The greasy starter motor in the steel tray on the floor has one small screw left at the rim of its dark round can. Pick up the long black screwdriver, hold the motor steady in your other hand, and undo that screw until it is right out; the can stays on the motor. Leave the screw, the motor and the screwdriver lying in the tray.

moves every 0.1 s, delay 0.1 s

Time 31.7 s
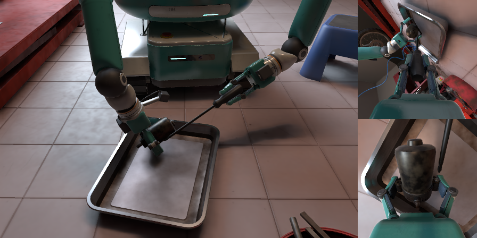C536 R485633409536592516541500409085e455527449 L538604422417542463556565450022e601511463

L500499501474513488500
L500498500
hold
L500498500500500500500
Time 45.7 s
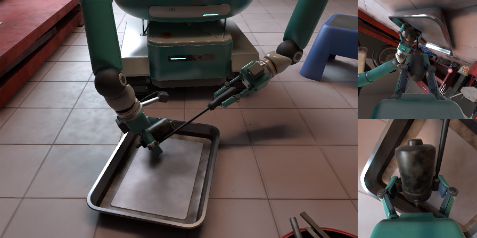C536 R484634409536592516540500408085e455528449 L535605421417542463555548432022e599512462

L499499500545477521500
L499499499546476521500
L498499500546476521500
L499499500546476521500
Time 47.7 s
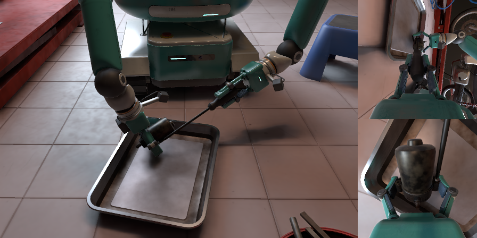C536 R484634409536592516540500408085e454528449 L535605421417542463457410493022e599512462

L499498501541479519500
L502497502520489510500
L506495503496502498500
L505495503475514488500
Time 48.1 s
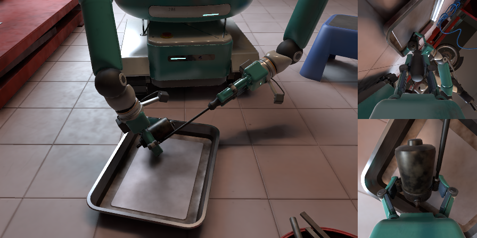C536 R485633409536592516541500409085e455528449 L535605422418542462487421440022e599512462

L503497501461520482500
L501498500455523480500
L500498500454524479500
L500498500453524479500
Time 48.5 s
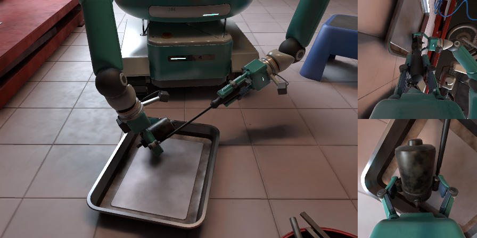C536 R485633409536592516541500409085e455527449 L537604422417542463458410491022e600511463

L500498500453524479500
L500499501454523479500
L500498500454523479500
L500498500454524479500
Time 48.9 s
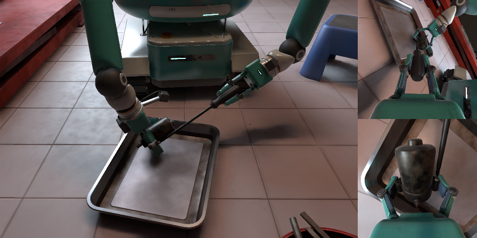C536 R485633409536592516541500409085e455527449 L537604422417542463444445562022e600511463

L500498500453524478500
L500498500453524479500
L500498500454524479500
L500498500454523479500
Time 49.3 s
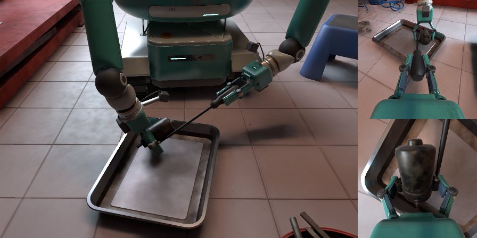C536 R485633409536592516541500409085e455527449 L537604422417542463467517593022e600511463

L500498501453523479500
L500498501453524479500
L500498500454524478500
L500498500454524478500
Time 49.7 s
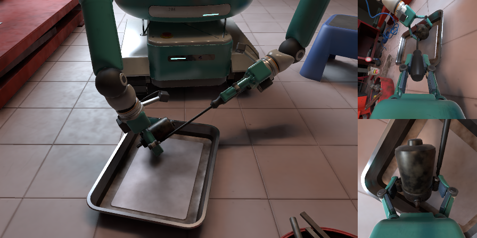C536 R485633409536592516541500409085e455527449 L537604422417542462511577562022e600512463

L500498500454524479500
L500498500454523479500
L500498500453523479500
L500498500453524479500
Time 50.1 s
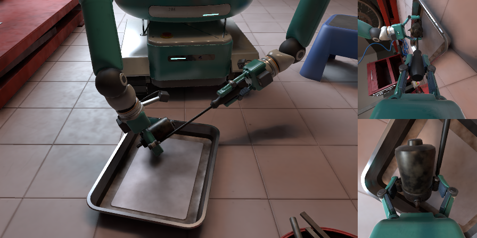C536 R485633409536592516541500409085e455527449 L537604422417542463548587492022e600511463

L500499500456523479500
L499499500466517484500
L498499500478511490500
L498499499489506495500
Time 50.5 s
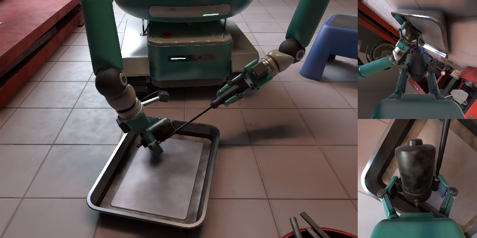C536 R485633409536592516541500409085e455527449 L537604422417542463555547431022e600511463

L497499499
L496500499
L496500498
hold
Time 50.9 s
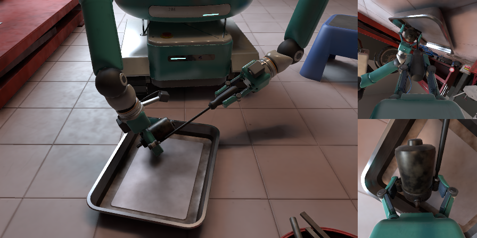C536 R485633409536592516541500409085e455527449 L535605422417542463553538424022e599512462

L498499500
hold
hold
L499499500519490509500
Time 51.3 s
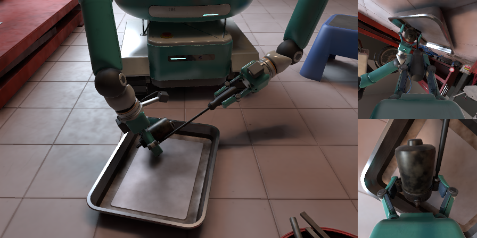C536 R485633409536592516540500408085e455528449 L535605421417542463553538424022e599512462

L499499500537481517500
L499499499545477520500
L499499499546477521500
L499499500546476521500
